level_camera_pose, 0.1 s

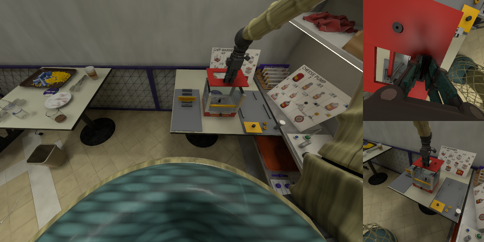R 304 475 671, 0 100 0, -3 0 -100, 19. Base. Camera 767, 0 81 58, 100 0 0
R576619418500600500497500400019 B500500500

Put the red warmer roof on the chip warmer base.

R576618418500600500498500400000
